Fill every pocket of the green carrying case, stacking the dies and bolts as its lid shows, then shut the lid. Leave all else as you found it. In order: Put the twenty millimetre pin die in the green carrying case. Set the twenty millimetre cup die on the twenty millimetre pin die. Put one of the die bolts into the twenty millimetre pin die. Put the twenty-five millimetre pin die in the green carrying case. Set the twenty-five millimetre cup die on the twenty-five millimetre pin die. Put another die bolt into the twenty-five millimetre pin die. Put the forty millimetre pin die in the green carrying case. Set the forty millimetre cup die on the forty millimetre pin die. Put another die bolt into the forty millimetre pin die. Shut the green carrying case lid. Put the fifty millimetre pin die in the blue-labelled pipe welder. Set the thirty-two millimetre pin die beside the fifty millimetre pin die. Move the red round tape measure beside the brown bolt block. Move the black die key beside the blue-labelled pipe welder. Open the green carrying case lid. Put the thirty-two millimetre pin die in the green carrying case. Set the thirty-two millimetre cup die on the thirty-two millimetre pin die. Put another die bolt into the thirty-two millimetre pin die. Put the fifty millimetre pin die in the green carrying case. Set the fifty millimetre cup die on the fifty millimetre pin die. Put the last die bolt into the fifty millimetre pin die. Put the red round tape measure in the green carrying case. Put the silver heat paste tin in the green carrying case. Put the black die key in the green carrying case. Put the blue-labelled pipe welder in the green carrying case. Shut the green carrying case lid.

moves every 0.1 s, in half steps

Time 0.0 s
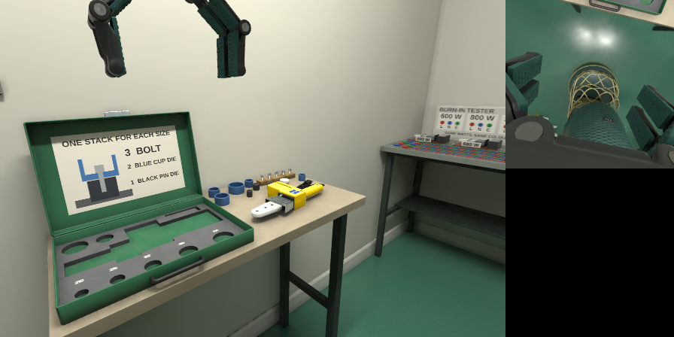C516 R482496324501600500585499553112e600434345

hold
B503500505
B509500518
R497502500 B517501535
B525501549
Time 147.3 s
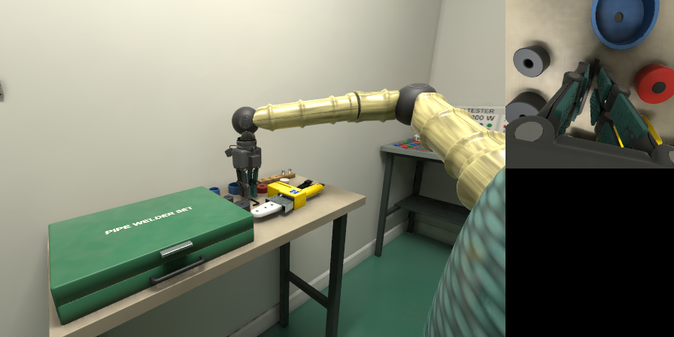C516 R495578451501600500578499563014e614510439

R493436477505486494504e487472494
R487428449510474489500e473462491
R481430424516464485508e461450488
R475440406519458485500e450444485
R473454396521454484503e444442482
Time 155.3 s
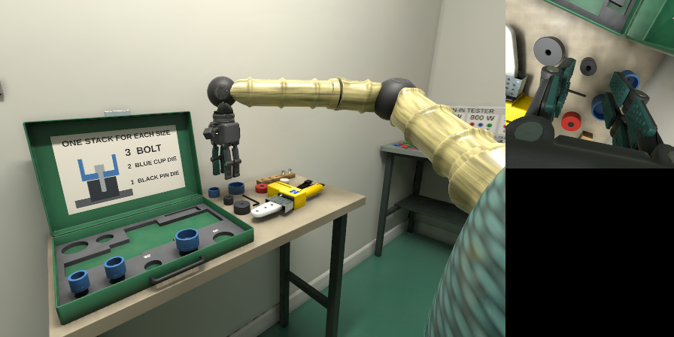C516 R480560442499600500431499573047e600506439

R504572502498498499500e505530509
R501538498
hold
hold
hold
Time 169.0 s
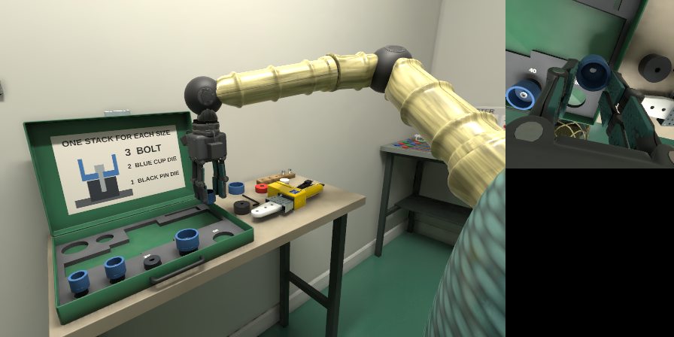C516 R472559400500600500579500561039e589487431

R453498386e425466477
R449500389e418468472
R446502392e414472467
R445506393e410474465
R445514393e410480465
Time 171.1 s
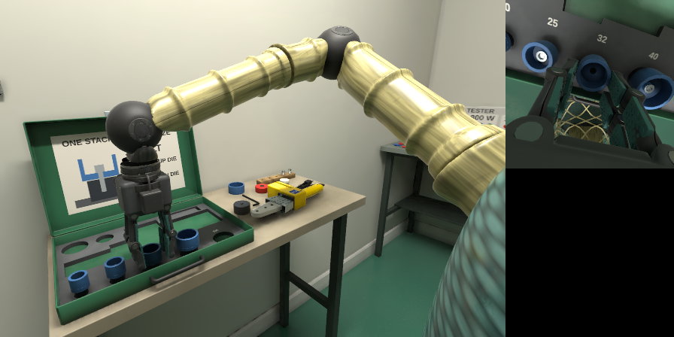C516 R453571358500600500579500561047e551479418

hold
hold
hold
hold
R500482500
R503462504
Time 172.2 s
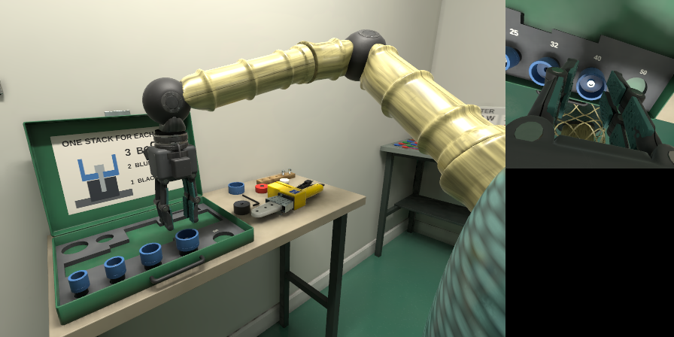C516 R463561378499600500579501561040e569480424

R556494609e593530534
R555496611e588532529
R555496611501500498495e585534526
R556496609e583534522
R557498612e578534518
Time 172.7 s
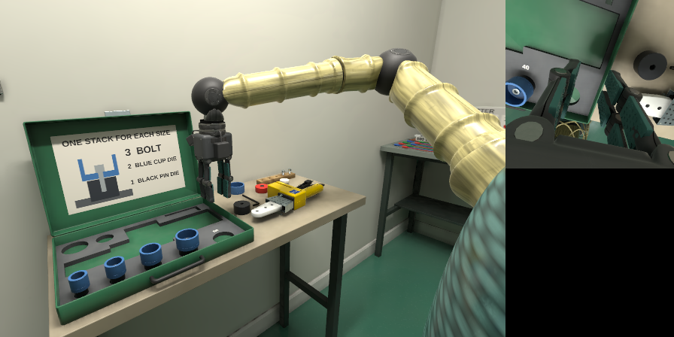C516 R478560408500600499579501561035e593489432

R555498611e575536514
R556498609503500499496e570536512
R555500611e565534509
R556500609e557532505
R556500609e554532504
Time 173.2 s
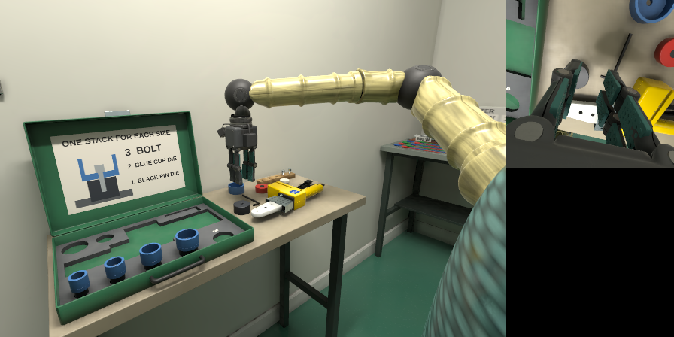C516 R494560438499600499579501561031e613499436

R555500611503500499495e547532503
R555500611e541530502
R556502609e535526501
R556502609e530524501
R555504611503500499496e523524502
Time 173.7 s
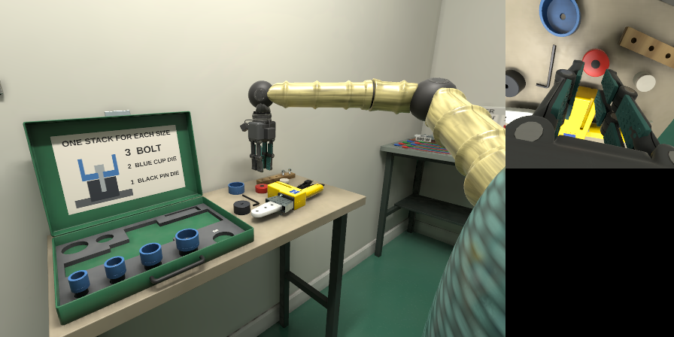C516 R507560465499600499579501562026e624507436

R555506611
R556506609
R556508609
R552514605503502499497e503516504
R542520587e497516505
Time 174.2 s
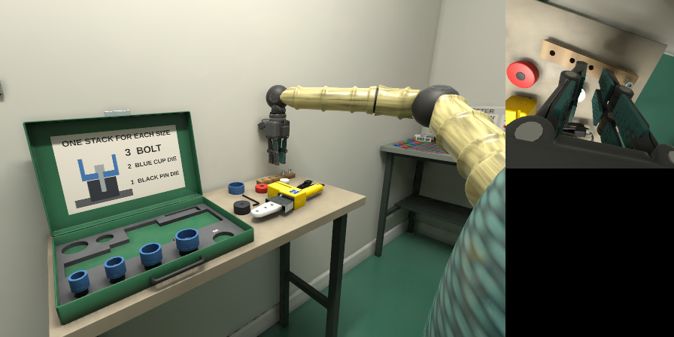C516 R524564497500600499579501561019e628512437

R530522561e496510505
R516514532e496506503
hold
hold
hold
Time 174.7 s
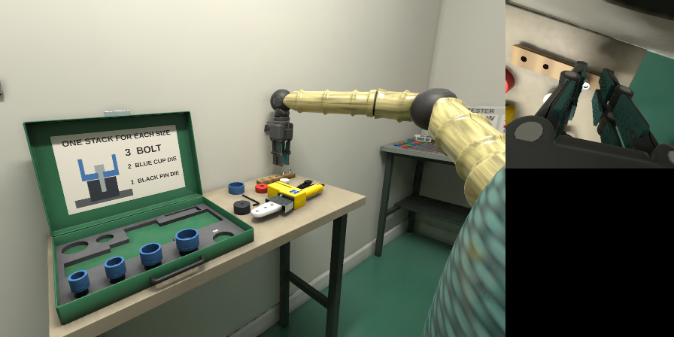C516 R527567504500600500579500561019e627513437

hold
hold
R497496496
hold
R500500500
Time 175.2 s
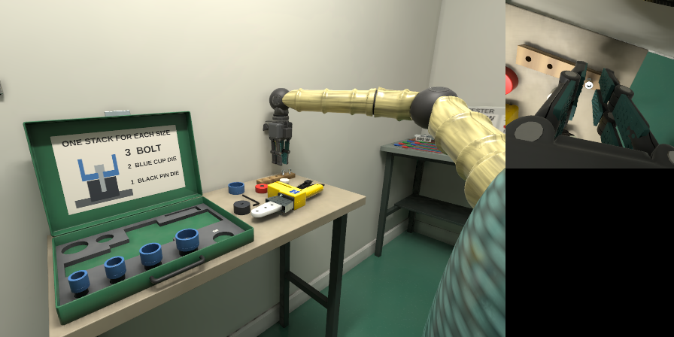C516 R526566503500600500579500561019e627513437

hold
hold
R499514497
R499528497
R498532499
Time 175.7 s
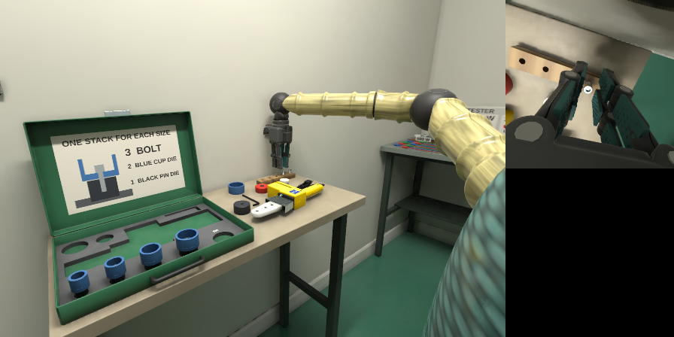C516 R526570503500600500579500561019e627514437

R500526500
R502516501
hold
hold
R497496496500500500480
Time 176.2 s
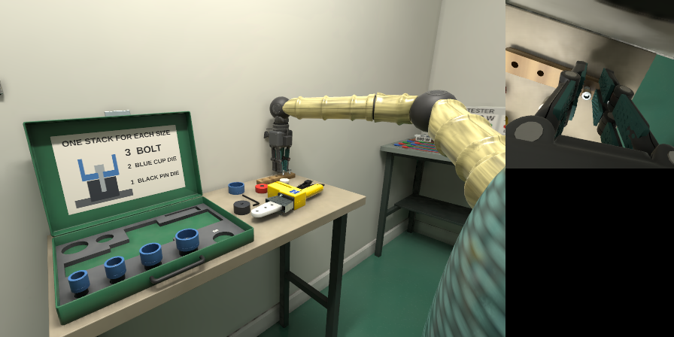C516 R527573503500600500579500561019e627515437

hold
hold
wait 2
R501498498
hold
hold
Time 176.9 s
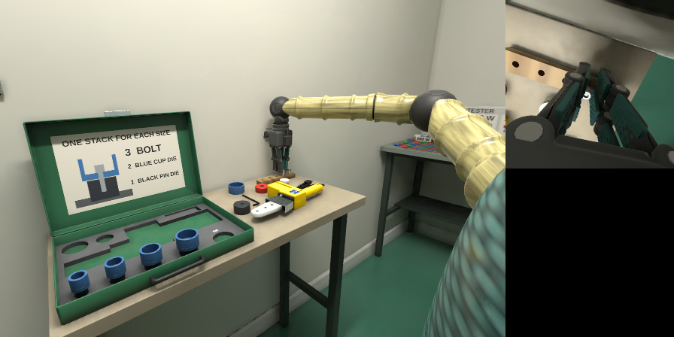C516 R527573503500600500579500561012e627515437

hold
hold
hold
R500498500
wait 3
R501490498
R501482498
R501478498
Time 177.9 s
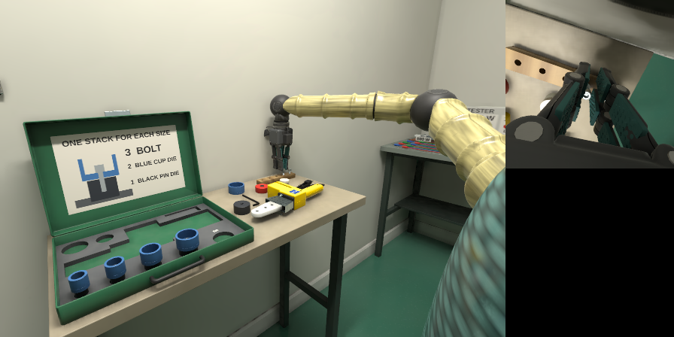C516 R527571503500600500579500561012e628515437

R498476495
R486466478
R473456454e496488498
R456456425e497484496
R444466404e490480497
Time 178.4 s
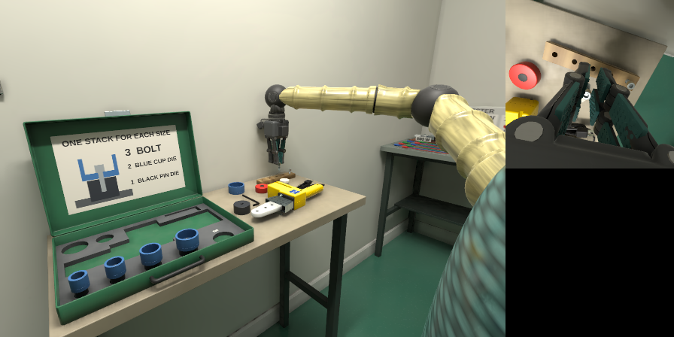C516 R520562492500600501579500561012e627511437

R436472394e486480498
R437480392e483482498
R439486393e479480499
R439488393e471476499
R440492395e467476500
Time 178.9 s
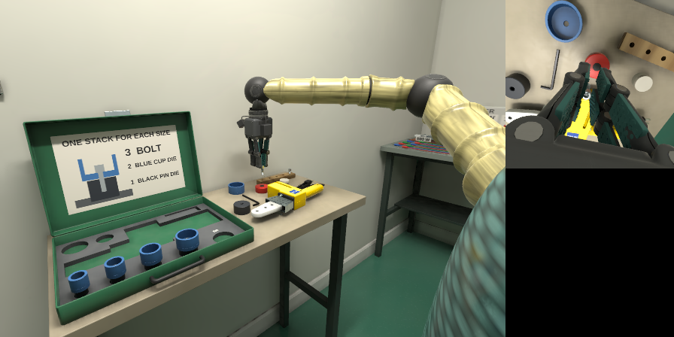C516 R503557462500600501579499561012e621505436

R439494393e461472499
R438494390e455470496
R437492392e449466495
R437494392e443466495
R437496392e439466493
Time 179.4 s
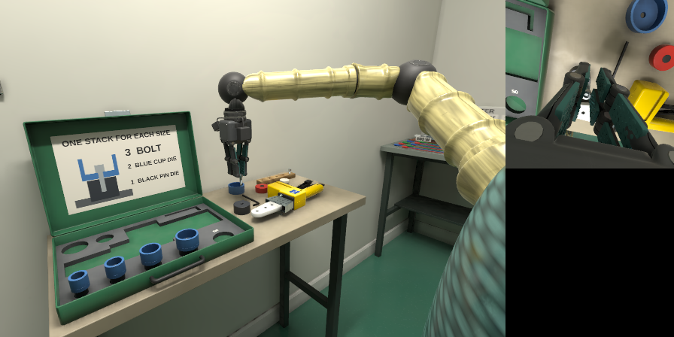C516 R487555433500600501579499561012e608496435

R437498392e435468491
R437498392e428466488
R437498392e427464485
R437498392e425464481
R437498392e420466477
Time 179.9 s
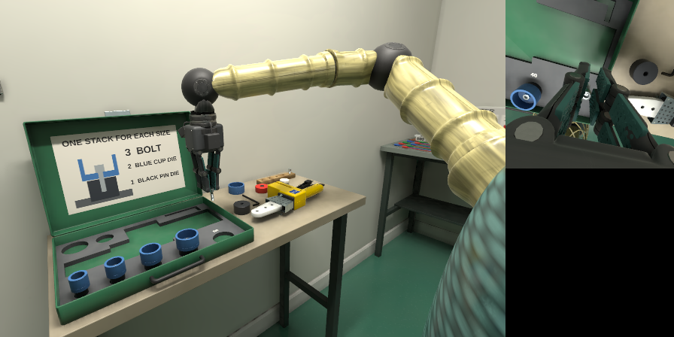C516 R470555404500600501579499561012e589486431

R437500392e417468473
R437500392e414470472
R437500392e413472469
R437504392e411474464
R440508395e414478461
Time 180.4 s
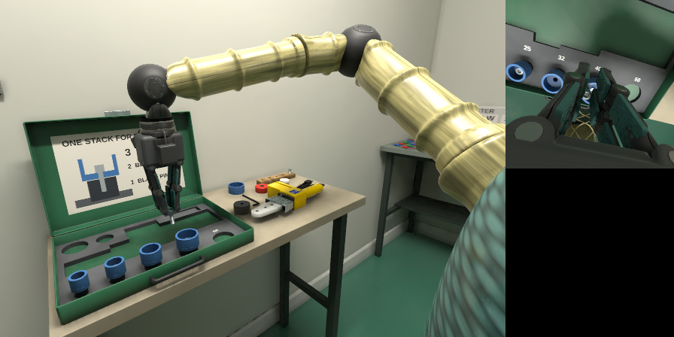C516 R453555375501600501579499561012e564477422

R451516417e429488468
R465522443e450498480
R483516472
hold
hold
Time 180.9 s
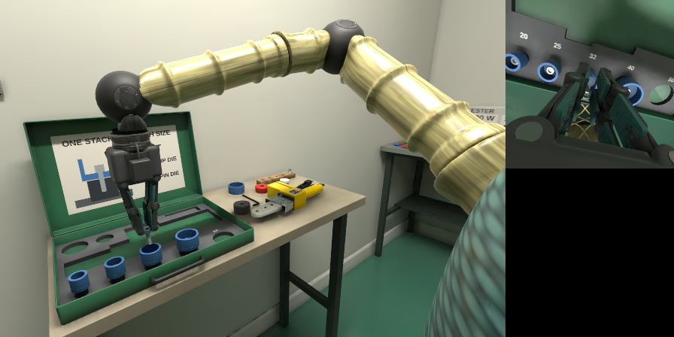C516 R447559364500600501580499561012e552476417

hold
R498500499
hold
hold
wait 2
R498504499
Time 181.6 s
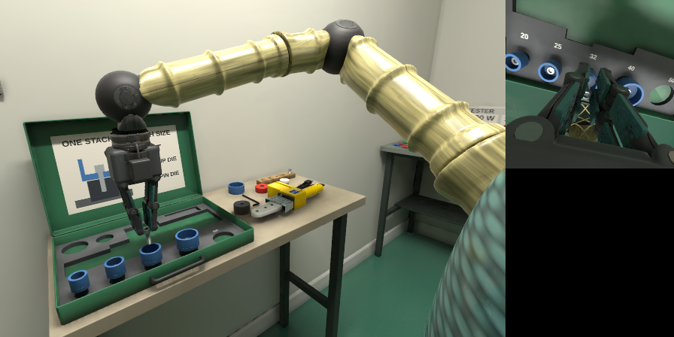C516 R447559364500600500579500561012e552476417

R499508497
R502510496
R503510495
R503510495
R501510498
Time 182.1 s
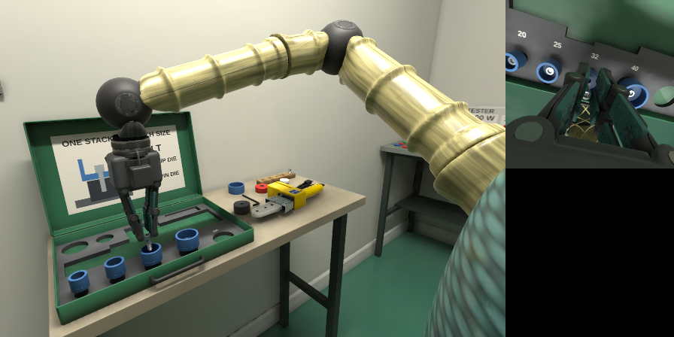C516 R448562363500600501579500561012e552476416

R500510500
R500510500
R500510500
R500510500
R500510500
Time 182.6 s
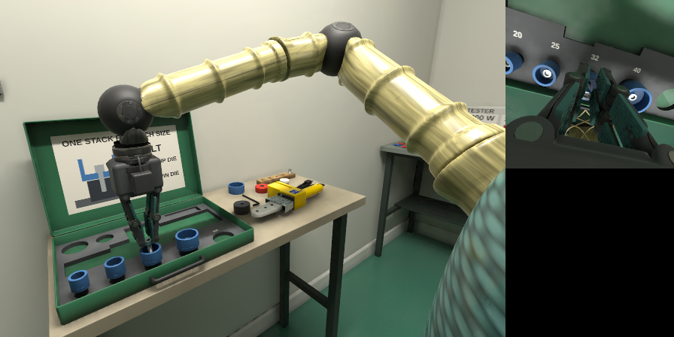C516 R448565364500600500579500561012e551477417

R500508500
R500508500
R500510500e499510506
R500508500
R500504500
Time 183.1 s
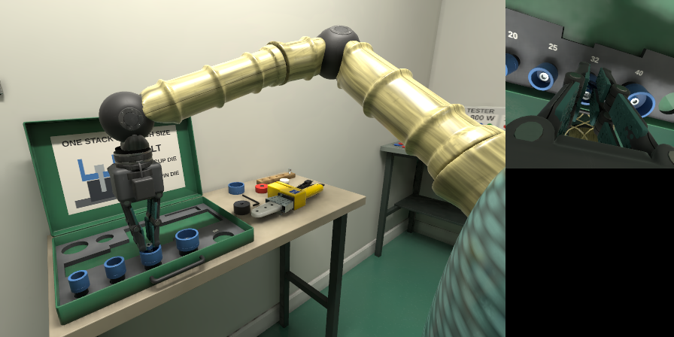C516 R448567364500600500579500561012e550478417

hold
hold
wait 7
R502500501
hold
hold
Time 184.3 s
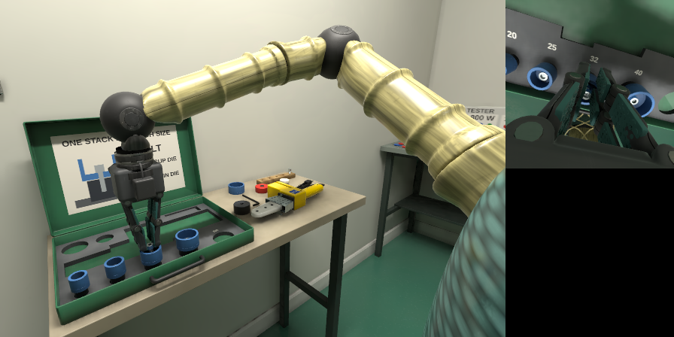C516 R448567364500600500579500561012e551478418

hold
R499498497500500500510
R501498498500500500506
hold
R500500500
hold
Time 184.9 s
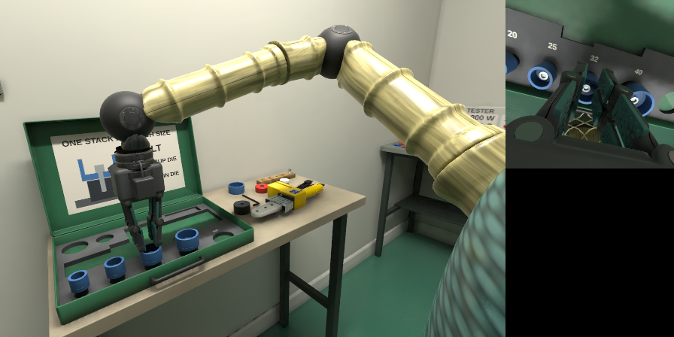C516 R448567364500600500579500561018e551478417

hold
R500490500
R503480504500500500505
R516476521
R533480547500500500513e552506525
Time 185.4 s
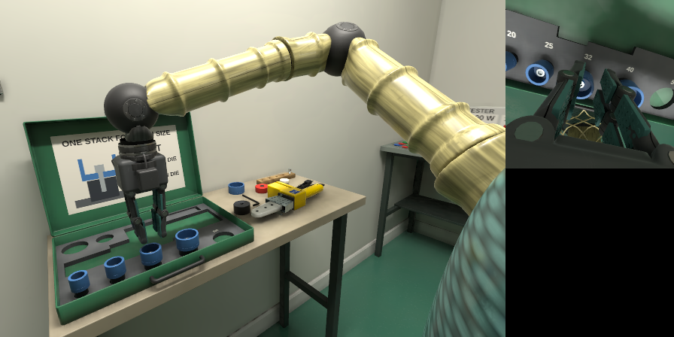C516 R450563367500600501579500561027e554477418

R549486573e575516538
R561492590500500500507e589520541
R566496594e595524537
R565498596500500500508e594528534
R567502597e590532530
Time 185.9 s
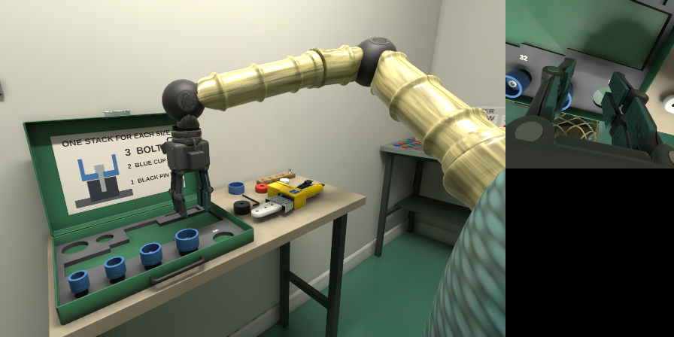C516 R467562392499600500579501561046e577483428

R566502594501500498508e590532526
R566504594e585534521
R565506596501500498508e584536519
R565512596e581538517
R563518590503500499504e574538513
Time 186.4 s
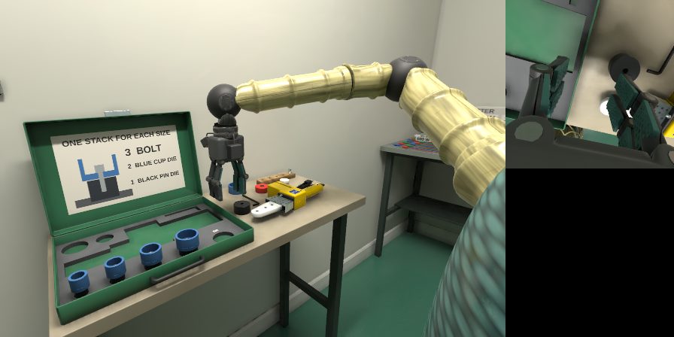C516 R485564418500600499579501561065e602493434

R550524571e557534510
R534526550
R515516525
R504504506
hold
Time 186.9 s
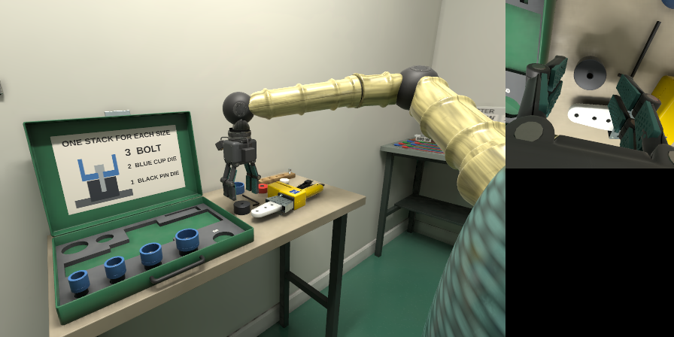C516 R491568427500600500579500561066e611499436

R498500499500500500500
R498504499
R501522498
R501542498
R501546498
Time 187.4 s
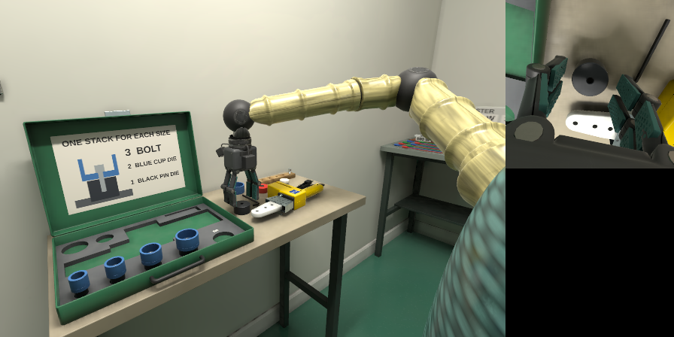C516 R492574427500600500579500561066e611500436

R499538497e495516506
R499520497
hold
hold
R500498500500500500460
R500500500500500500460
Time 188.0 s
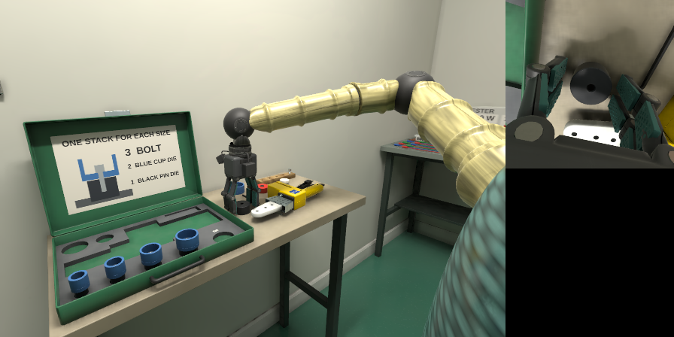C516 R492578427500600500579500561063e610502437

R500500500500500500460
R498500499500500500460
R498500499500500500490
R501500498500500500490
R501500498500500500490
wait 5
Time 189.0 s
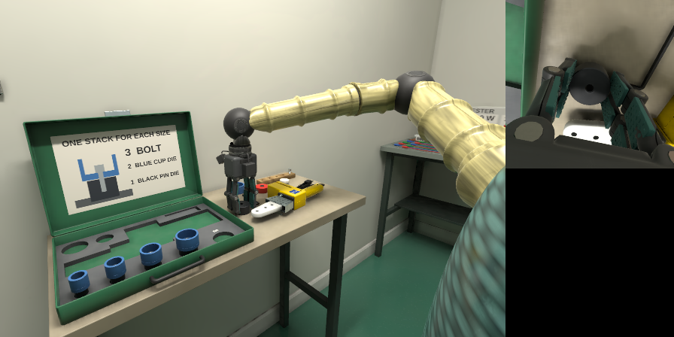C516 R492578427500600500579500561045e610502437

R498474495
R496448485502500501500
R491434458504500502500e496472489
R486436429505500503500e488466488
R481454406505500504500e476462486
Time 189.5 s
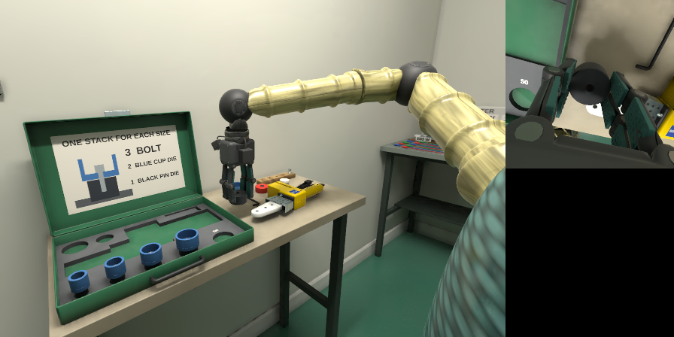C516 R490566418498600503579500561045e609496435

R477472396505500504500e467460486
R477488391505500504500e456462485
R476500393505500504500e453462486
R482520409503500504500e452474490
R485540430501500503500e455488496
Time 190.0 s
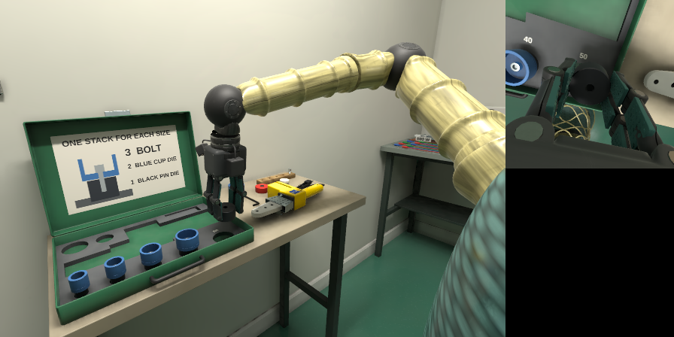C516 R484566389494600508579500561045e597486431

R491546463501500503500e470502501
R497538488
R501522498
hold
hold
hold
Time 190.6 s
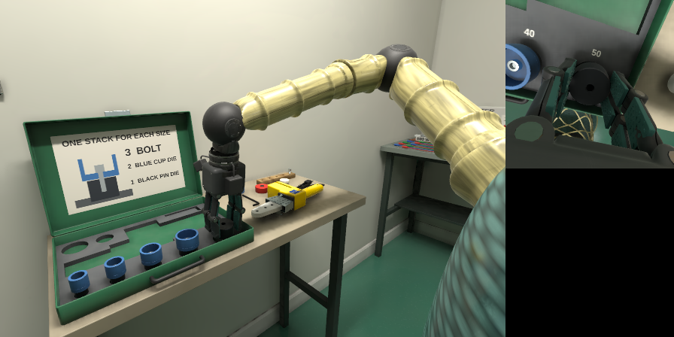C516 R483572386493599508579500561045e592487431

R498502499
R498506499
R499508497
R499508497
R499508497
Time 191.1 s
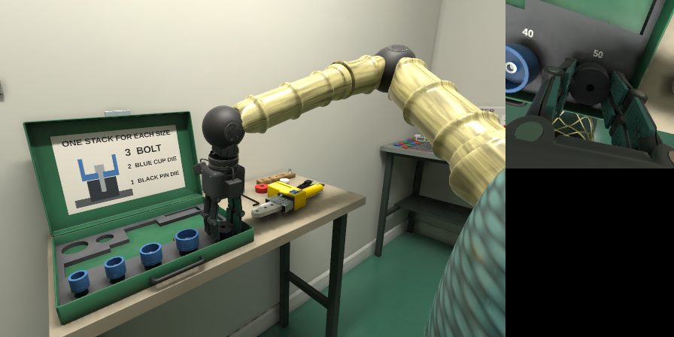C516 R483574386493599508579500561045e592487432

R501506498
R502502496498500499500
R502504496495500496500
R500504500492500494500
R499508502490498493500
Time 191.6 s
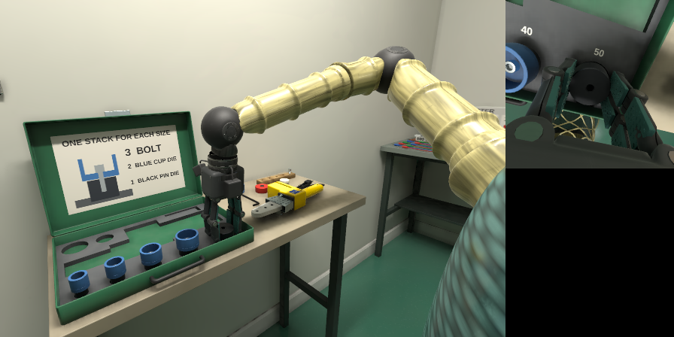C516 R483575385496600504579501561045e591488432

R497512501493498492500
R497514501495500493500
R501498498503500504500
R501498498505500504500
hold
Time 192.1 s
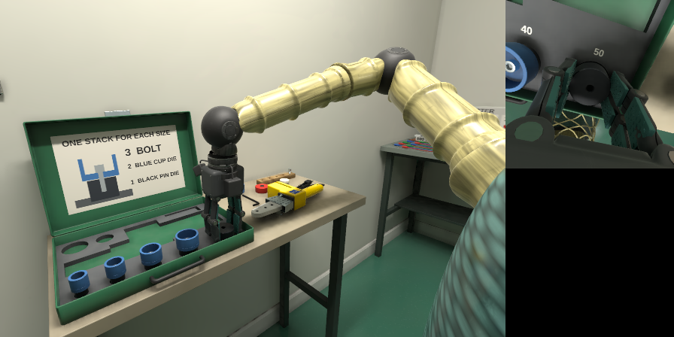C516 R483575385496600502579502561045e592488432

hold
hold
hold
R500492500507500503500
R500486500513500506500
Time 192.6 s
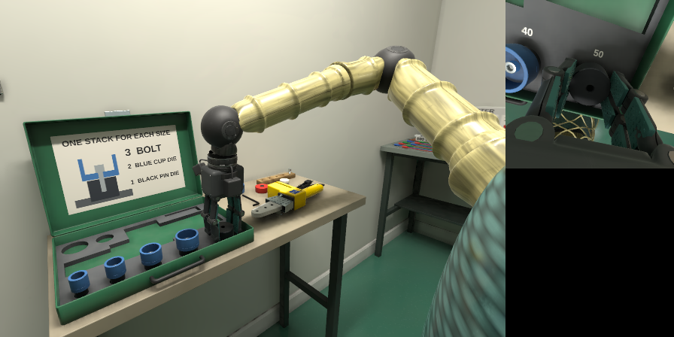C516 R483574386495600506579501561045e592488432

R501488498509500504500
R500494500
hold
hold
hold
hold
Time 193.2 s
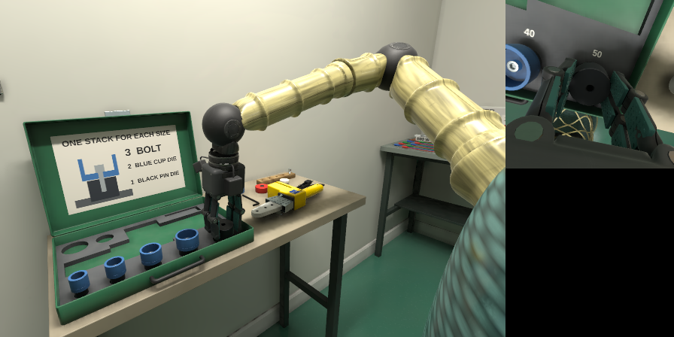C516 R483573386493599508579500561045e592486431

R500502500502500501500
R500506500505500503500
R498506499
R498506499
hold
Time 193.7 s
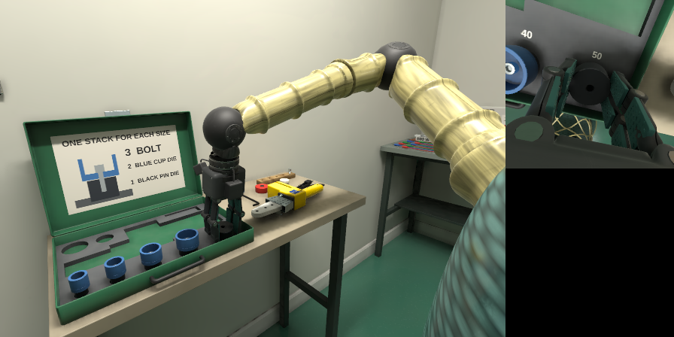C516 R483575386492599510579500561045e592486431

R500504500
hold
R501504498
R501504498e500508504
R500498500
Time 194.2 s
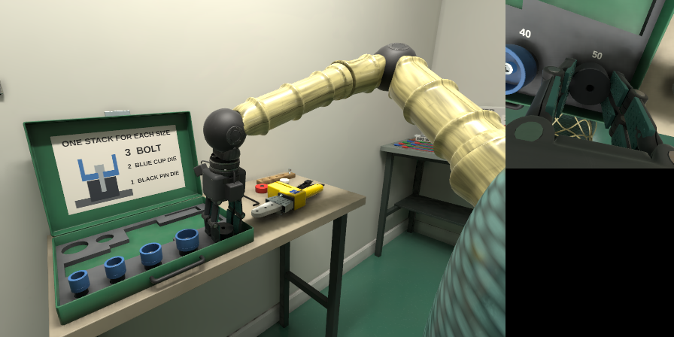C516 R483575386492599511579500561045e591486431

hold
hold
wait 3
R499498497
R500498496
R503498495
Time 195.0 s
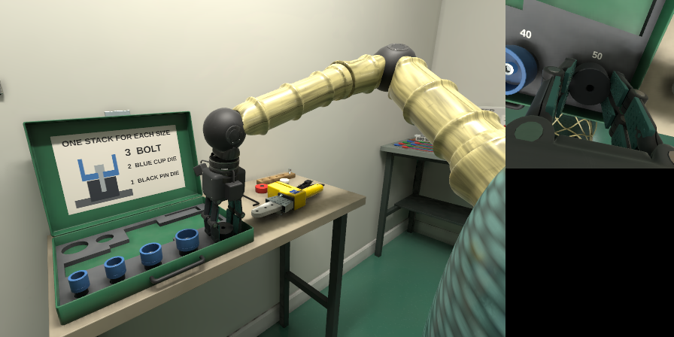C516 R483575386492599510579500561045e591486431

R505498494
R504498495
R502500496
R499502497496500498500
R498502499493500497500
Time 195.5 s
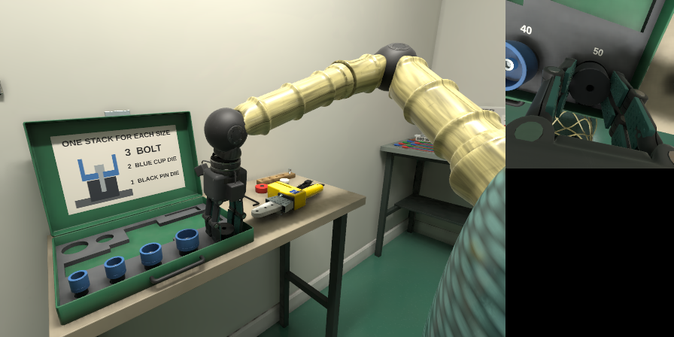C516 R484575385492599510579500561045e592486431

R499504502492500494500
R496506503492500494500
R496508503492500494500
R499508502
R500506500499500497500
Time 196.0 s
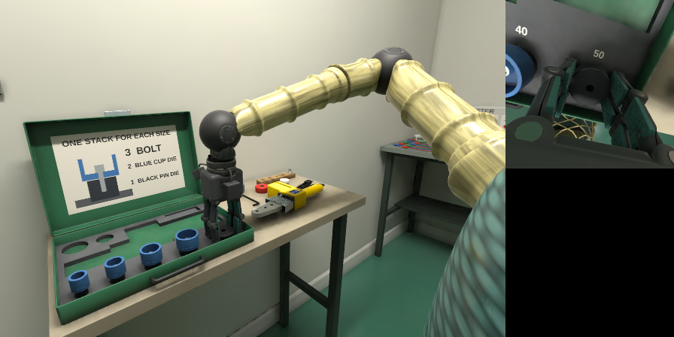C516 R483577386498600502579500561045e590488432

R500502500
hold
hold
R500502500499500502510
hold
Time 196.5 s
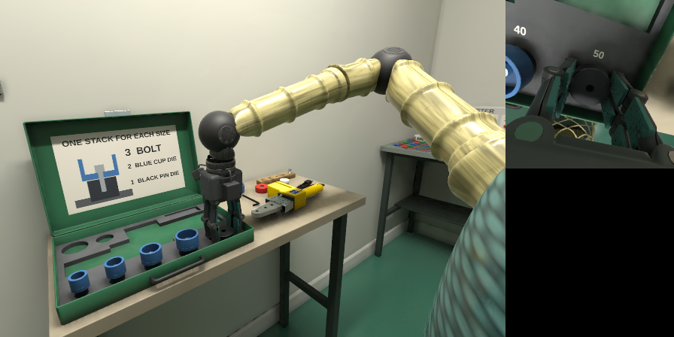C516 R483577386498600502579500561048e590489432

hold
hold
hold
hold
R501480498
R501460503
